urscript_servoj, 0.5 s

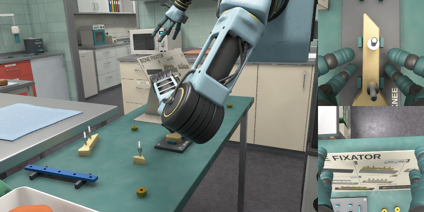R joints 105 65 -91 119 -107 78 -33, 530 -246 1190, 57 -1 -82, -2 -100 0, 112, tips 19 -66 131, 19 66 131, -19 66 131, -19 -66 131. L joints 15 39 -50 118 -125 68 -127, 334 31 888, 0 -54 -84, -100 -1 1, 36, tips 19 26 110, 19 -26 110, -19 -29 131, -19 28 131. Torso joints 800. Base. Camera -36 846 1239, 47 -84 -29, -88 -48 -5
servoj([1.8303, 1.1371, -1.5865, 2.0840, -1.8742, 1.3684, -0.5696]) # right
rq_move(0) # right
set_thumb([0.019, -0.066, 0.131]) # right
set_index([0.019, 0.066, 0.131]) # right
set_middle([-0.019, 0.066, 0.131]) # right
set_ring([-0.019, -0.066, 0.131]) # right
servoj([0.2617, 0.6834, -0.8813, 2.0512, -2.1736, 1.1823, -2.2188]) # left
rq_move(173) # left
set_thumb([0.019, 0.026, 0.110]) # left
set_index([0.019, -0.026, 0.110]) # left
set_middle([-0.019, -0.029, 0.131]) # left
set_ring([-0.019, 0.028, 0.131]) # left
set_torso([0.800])
set_base([0.000, 0.000, 0.0000])

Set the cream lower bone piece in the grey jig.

servoj([1.8290, 1.1372, -1.5874, 2.0842, -1.8757, 1.3669, -0.5691]) # right
servoj([0.3553, 0.6945, -0.7843, 2.2072, -2.0849, 1.3798, -2.0903]) # left
set_thumb([0.019, 0.025, 0.110]) # left
set_index([0.019, -0.027, 0.111]) # left
set_ring([-0.019, 0.029, 0.131]) # left
